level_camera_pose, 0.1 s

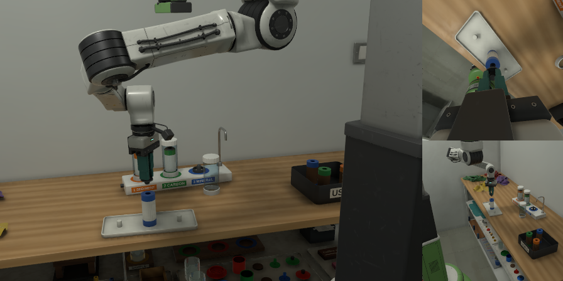R -197 447 1173, 0 100 0, 36 0 93, 14. Base. Camera 613, 0 28 96, 100 2 0
R451612543500600500536500593014 B500500500

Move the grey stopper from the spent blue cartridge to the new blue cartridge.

R451618543500600500536500593000
